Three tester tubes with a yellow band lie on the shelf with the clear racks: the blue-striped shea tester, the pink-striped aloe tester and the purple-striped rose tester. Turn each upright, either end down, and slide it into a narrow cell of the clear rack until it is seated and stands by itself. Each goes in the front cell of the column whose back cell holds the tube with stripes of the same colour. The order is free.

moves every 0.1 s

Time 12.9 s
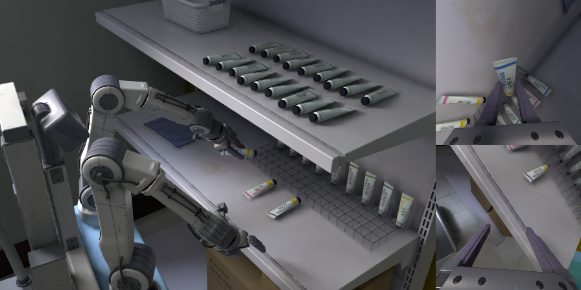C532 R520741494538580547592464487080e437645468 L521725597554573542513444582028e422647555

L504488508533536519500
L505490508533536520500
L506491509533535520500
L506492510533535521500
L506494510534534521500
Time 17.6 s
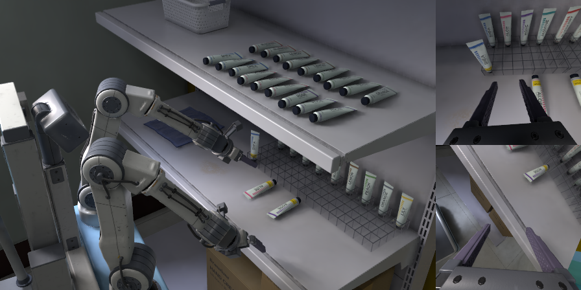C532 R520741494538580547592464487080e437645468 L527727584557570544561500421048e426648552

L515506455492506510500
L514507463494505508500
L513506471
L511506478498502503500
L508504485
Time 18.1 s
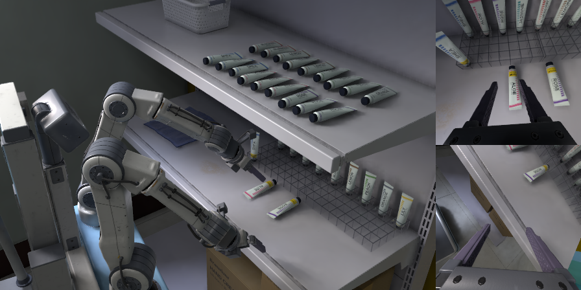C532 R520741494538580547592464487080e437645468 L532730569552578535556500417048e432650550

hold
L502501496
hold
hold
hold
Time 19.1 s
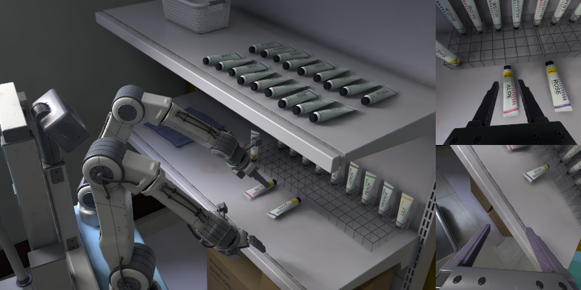C532 R520741494538580547592464487080e437645468 L536737569551579534556500417042e438653549

L506521504
L504517502
L502513501
L501508501
hold
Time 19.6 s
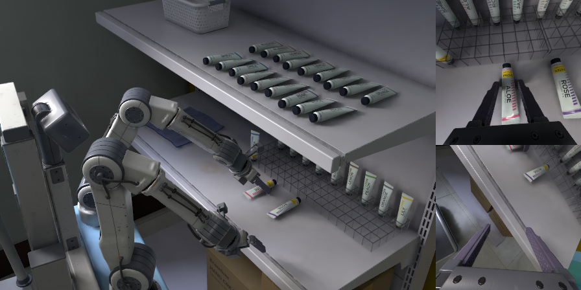C532 R520741494538580547592464487080e437645468 L538743570551579534556500417042e442655550

hold
L500500500500500500483
hold
hold
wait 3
L499490500500499499500
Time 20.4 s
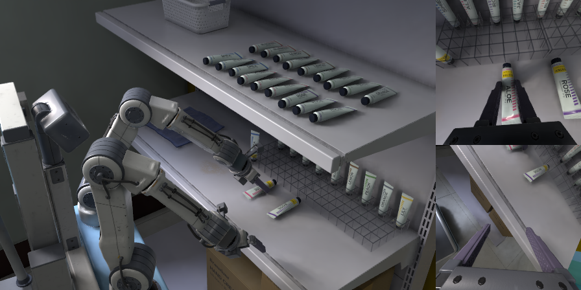C532 R520741494538580547592464487080e437645468 L538743570551579534556500417028e442655550

L498480500499497498500
L498471501495491495500
L497469503490483491500
L498471505484474486500
L497475507480468482500
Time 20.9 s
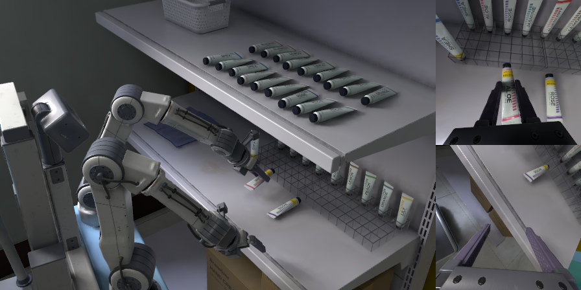C532 R520741494538580547592464487080e437645468 L537732571553577535570483431028e437652550

L498478508478464480500
L498481509477463479500
L499483510476463478500
L500485511475463477500
L500487512474463477500
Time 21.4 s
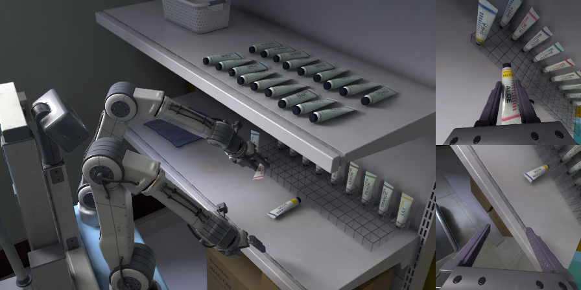C532 R520741494538580547592464487080e437645468 L537725575557573538582445485028e433650551

L500488512474463476500
L500490513474464476500
L500491514474465476500
L500492514473465476500
L501493515472465475500
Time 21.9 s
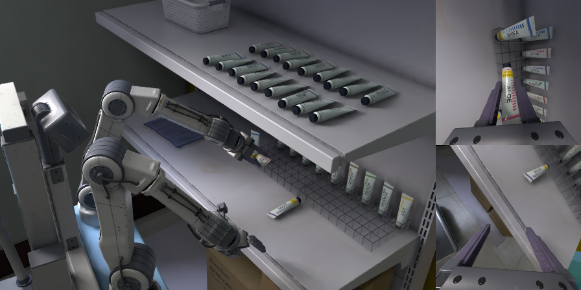C532 R520741494538580547592464487080e437645468 L537721580560568541552427545028e430650552

L501494515472466475500
L502495516472466475500
L502496516472467474500
L503497516471467474500
L503499516471468474500
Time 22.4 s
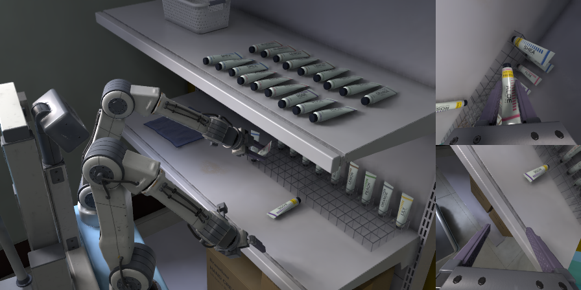C532 R520741494538580547592464487080e437645468 L538719587564563544496445583028e430649553

L503499516470469474500
L504501517470470474500
L505501518471471475500
L506503518475475478500
L507503519481480482500
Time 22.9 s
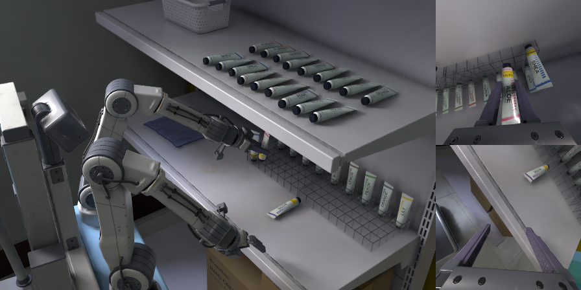C532 R520741494538580547592464487080e437645468 L540719594567559546450489586028e431650555

L508504518488488488500
L508504516
L506503511
L503502506499499499500
hold
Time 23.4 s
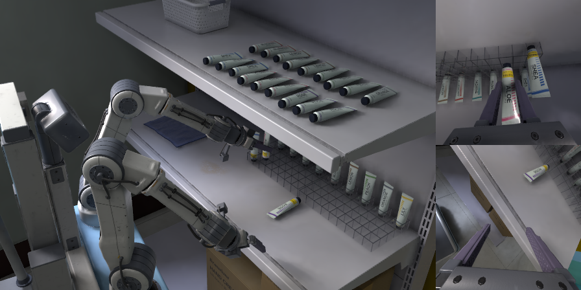C532 R520741494538580547592464487080e437645468 L542721599567557547443500582028e435651557

hold
hold
L500506500500500501500
L501512500
L501518499
L500520499
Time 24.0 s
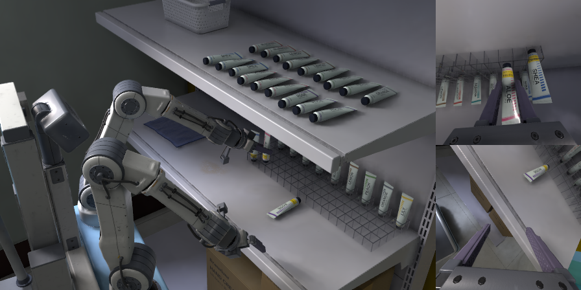C532 R520741494538580547592464487080e437645468 L542725599567558547443500582028e436652557

L500520499
L499520500
L500516500
L500513500
L500508500
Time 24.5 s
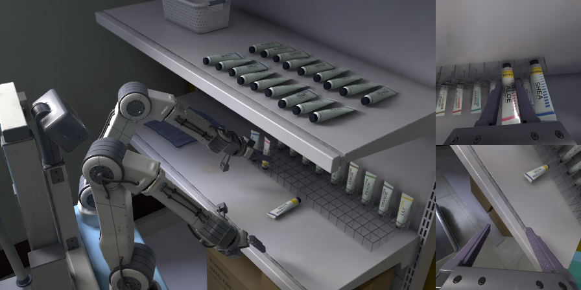C532 R520741494538580547592464487080e437645468 L542732599567558547443500582028e440654558

hold
hold
hold
hold
L500502500500500501520
hold
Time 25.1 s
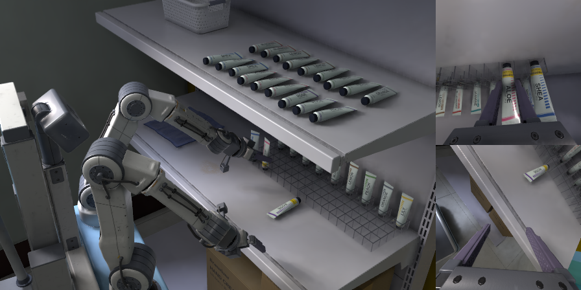C532 R520741494538580547592464487080e437645468 L542732599567557547443500582028e440654558

hold
hold
hold
hold
hold
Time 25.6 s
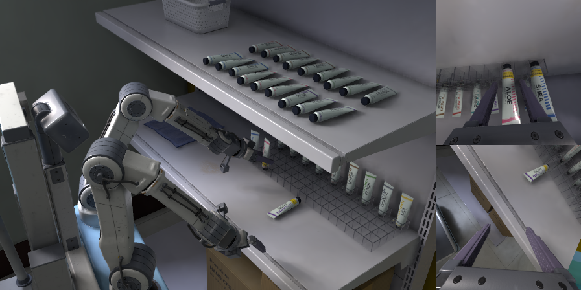C532 R520741494538580547592464487080e437645468 L542732599567558547443499582048e440654558

hold
L496498497
L490495490
L484491478499500500500
L482488465499500501500
L486489453497500503500
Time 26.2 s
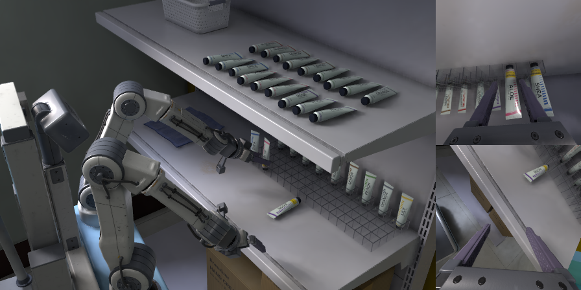C532 R520741494538580547592464487080e437645468 L538730593567558547443500582048e436652555

L493491443495500506500
L503494437494500509500
L511497434493500510500
L516501435492500511500
L520503438492500510500
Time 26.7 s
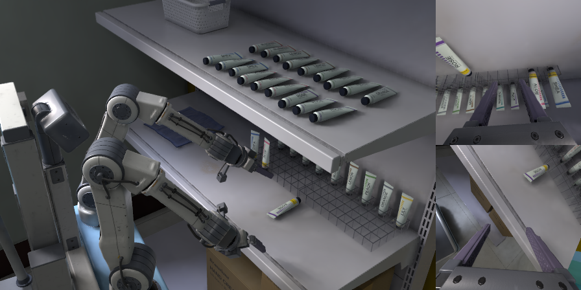C532 R520741494538580547592464487080e437645468 L539727569560568542442500582048e436652548

L521504444493500509500
L521505450494500508500
L519506457495500507500
L518506464496500505500
L515505471
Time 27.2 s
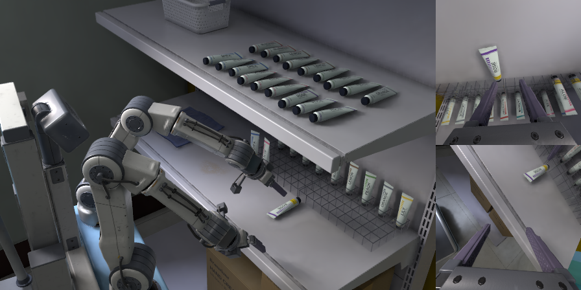C532 R520741494538580547592464487080e437645468 L547729549551578537442500581048e446658541

L512504478
L508503484499501501500
hold
hold
L501500499
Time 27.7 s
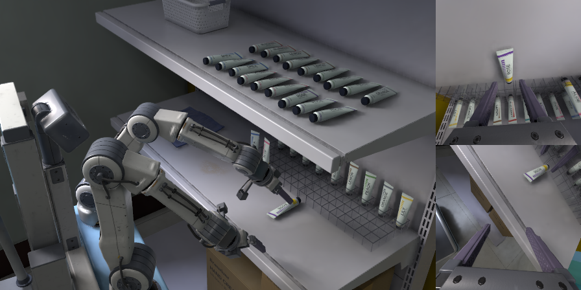C532 R520741494538580547592464487080e437645468 L550731543550579535443500582048e450661538

hold
hold
L503506503500499500497
L506512505500499499494
L509519507
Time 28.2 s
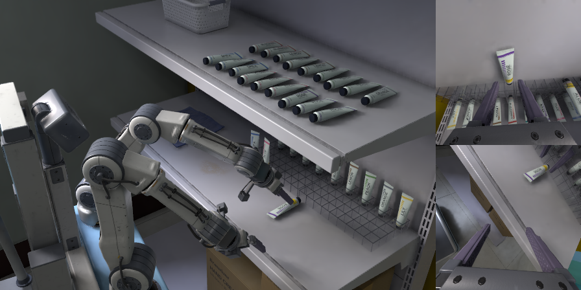C532 R520741494538580547592464487080e437645468 L552733543550579536442500581042e451661538

L510522507
L508522506
L506521505
L503517503
L502513501
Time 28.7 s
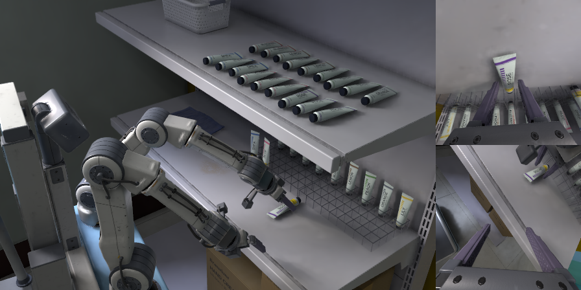C532 R520741494538580547592464487080e437645468 L555741546550579536442500581042e455665538

L501508500
hold
L500501500
L500500500500500500484
hold
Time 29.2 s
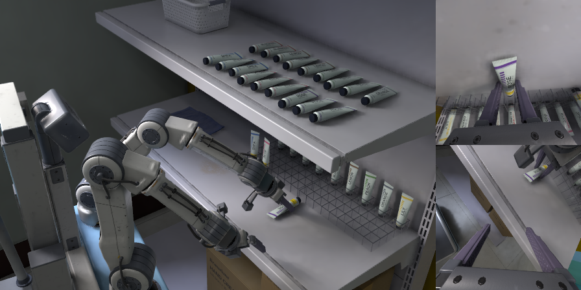C532 R520741494538580547592464487080e437645468 L555743546550579536442500581028e456665538

hold
hold
L500499500500500500497
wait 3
L499490500501501500500
L498480501502503501500
L496471503507510504500
L495469506512517507500
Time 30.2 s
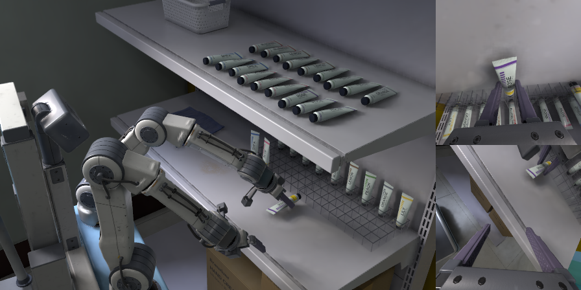C532 R520741494538580547592464487080e437645468 L554738546551578536445498583028e454664539

L495472508519526510500
L495475510524532512500
L496479512527536514500
L496481513529537515500
L496483515530537516500
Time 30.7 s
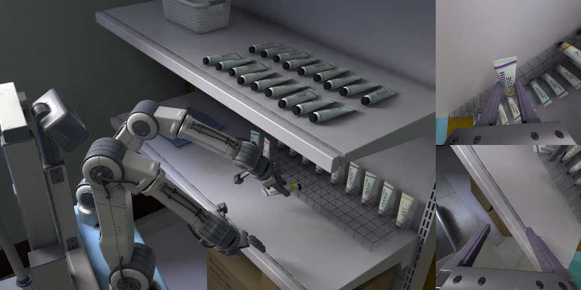C532 R520741494538580547592464487080e437645468 L553728550554575538487463592028e449660541

L495485516531537516500
L495487517531537516500
L495488517531537516500
L496489518532536517500
L496490520533535517500
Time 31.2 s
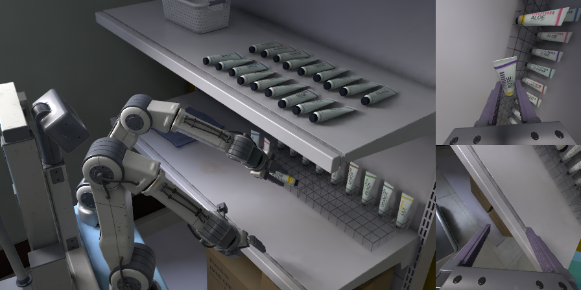C532 R520741494538580547592464487080e437645468 L551722557558570541541432560028e444656543

L497492520533535518500
L497493521533534518500
L497494521533534518500
L497496522534533518500
L497496522534533518500
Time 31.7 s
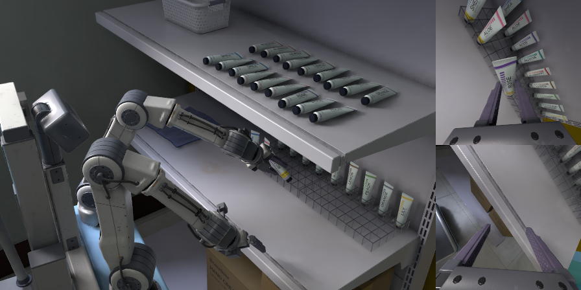C532 R520741494538580547592464487080e437645468 L549719565562565544573432498028e441654546

L498498522535532519500
L499498522535532519500
L500499522535531519500
L501500523534530519500
L501501524532527518500
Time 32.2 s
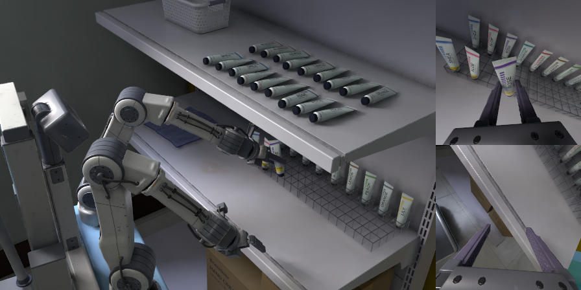C532 R520741494538580547592464487080e437645468 L549719574565560546572468439028e439653549

L503503525527523515500
L503504525521517512500
L505505522513511507500
L505504518
L504503512503502501500
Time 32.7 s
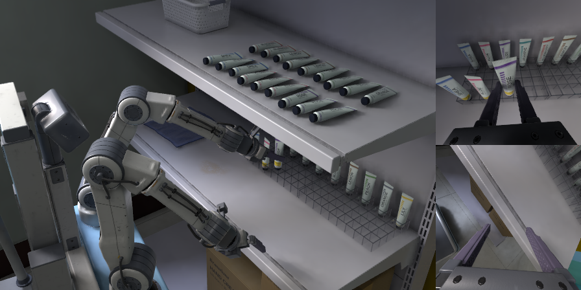C532 R520741494538580547592464487080e437645468 L551720584567557547558499418028e441654552

hold
hold
hold
hold
L500506500
L501512501
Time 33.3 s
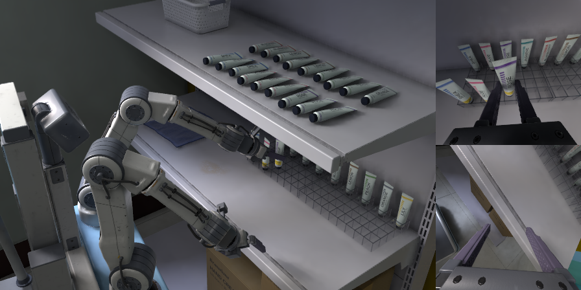C532 R520741494538580547592464487080e437645468 L551721585567557547558500418028e442654552

L501518501
L500519501
L500519500
L500519500
L500516500
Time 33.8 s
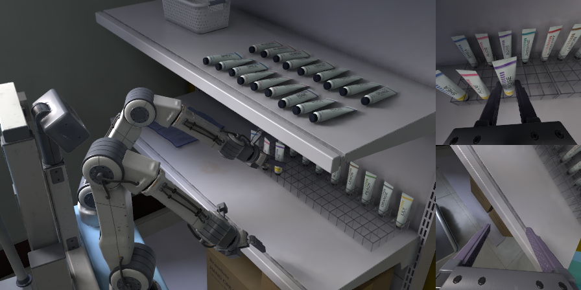C532 R520741494538580547592464487080e437645468 L552729586567557547558500418028e445656553

L500513499
hold
hold
L500501500
hold
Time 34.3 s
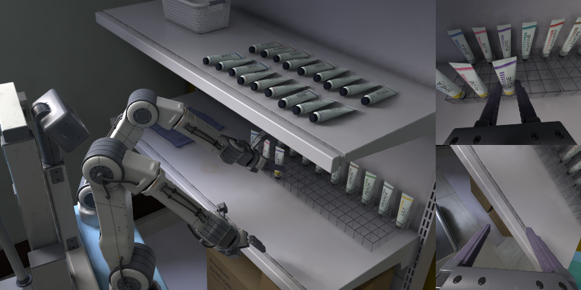C532 R520741494538580547592464487080e437645468 L552732585567557547558500418028e446657553

hold
L500501500499500500520
hold
hold
hold
L498499499
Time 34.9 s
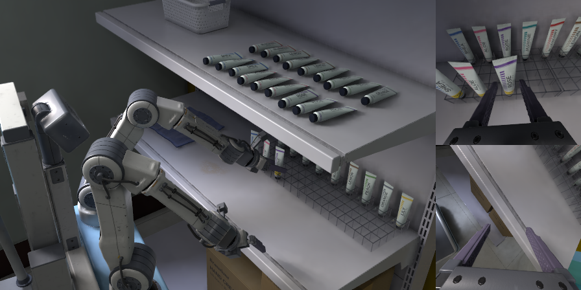C532 R520741494538580547592464487080e437645468 L552732585567557547558499418048e446657553

L491498494
L482496488500500501500
L471493480498500504500
L463490474495500507500
L460488472493500510500
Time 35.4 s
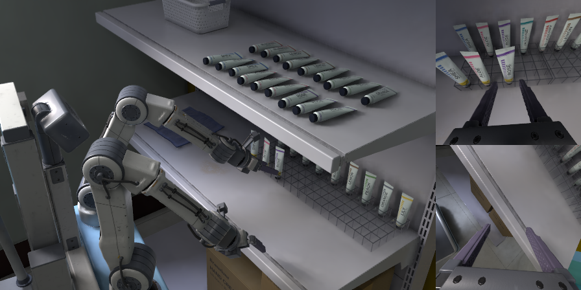C532 R520741494538580547592464487080e437645468 L542730579565561545558500418048e440653551

L462487473492500511500
L467486476493500511500
L473487480494500509500
L483491487496500506500
hold
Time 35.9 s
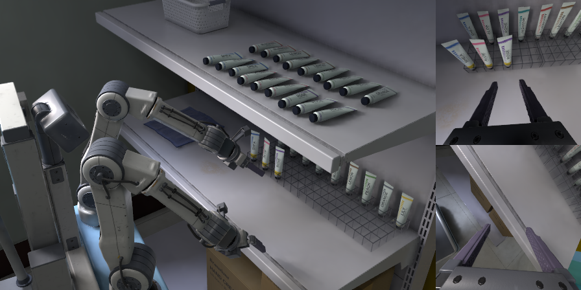C532 R520741494538580547592464487080e437645468 L531725571557572540558500418048e428649549

hold
hold
hold
hold
hold
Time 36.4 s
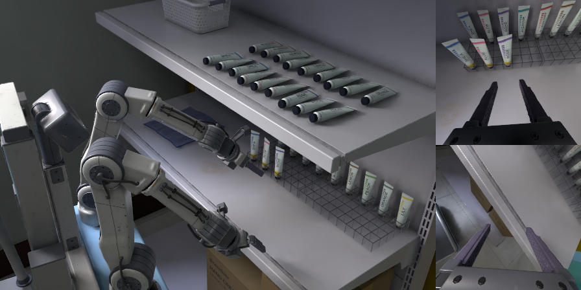C532 R520741494538580547592464487080e437645468 L530725571556573540558500418048e427649549

hold
hold
hold
hold
hold
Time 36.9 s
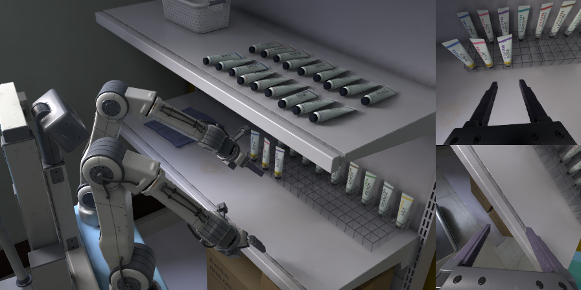C532 R520741494538580547592464487080e437645468 L530725571556573540558500418048e428649549

done
